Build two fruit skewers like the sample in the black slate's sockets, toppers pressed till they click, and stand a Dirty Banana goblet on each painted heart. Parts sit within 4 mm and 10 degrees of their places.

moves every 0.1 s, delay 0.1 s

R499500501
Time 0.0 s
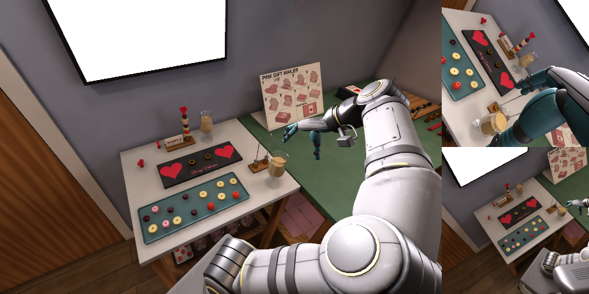C545 R558598350500600500430500572081t513490603i518589604m503590605e542560264 E456544

hold
Re493495503
hold
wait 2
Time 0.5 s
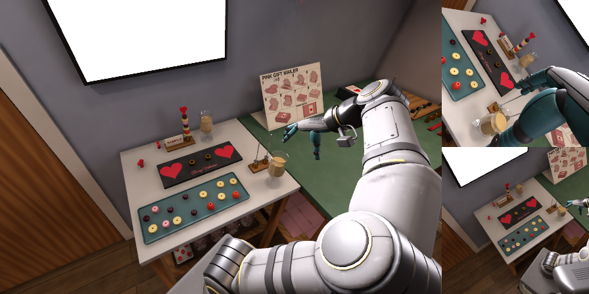C545 R557598350500600500430500572081t513490603i518589604m503590605e541559265 E456544

hold
B500496495
B500487481
B500476463
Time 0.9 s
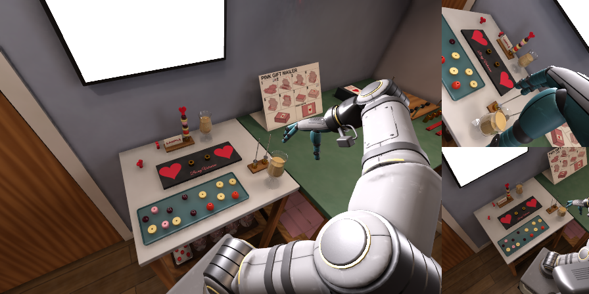C545 R559598350500600500431500572081t513490603i518589604m503590605e541559265 E456544

B500466448
B499459439
B498456436
B499459439
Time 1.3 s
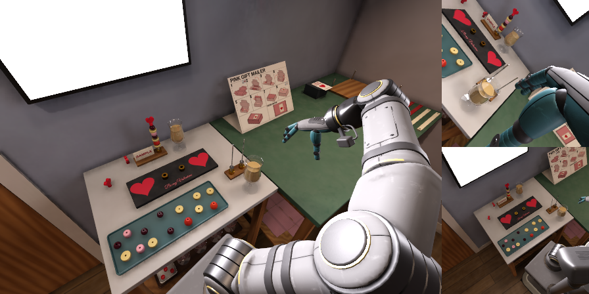C543 R562593352500600500432500573081t513490603i518589604m503590605e542554267 E456544

B499466448
B500476463
B500488482
hold
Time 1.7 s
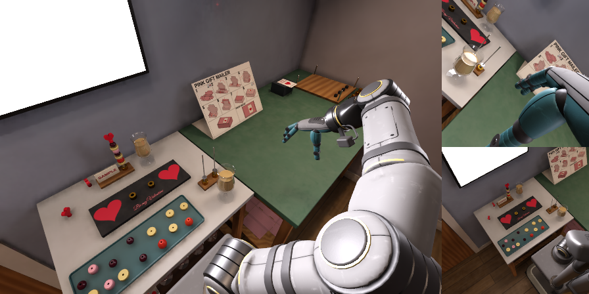C543 R556598348500600500432500573081t513490603i518589604m503590605e536559263 E456544

hold
hold
hold
hold
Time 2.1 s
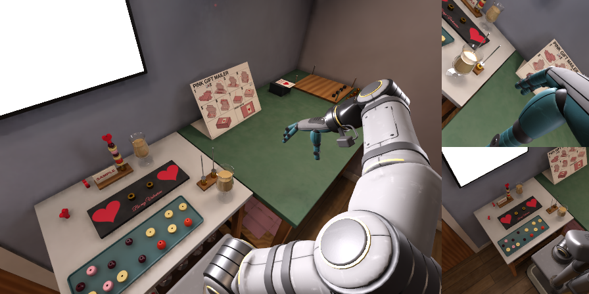C543 R555598348500600500431500572081t513490603i518589604m503590605e537559263 E456544

hold
E505501
E525504
E557508
E591512
E615516
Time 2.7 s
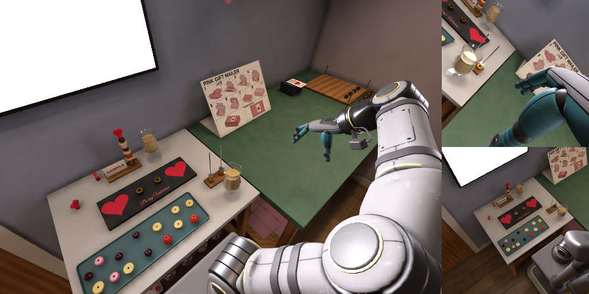C543 R562596350500600500435500576081t513490603i518589604m503590605e539557266 E461544

E624517
E614516
E588512
hold
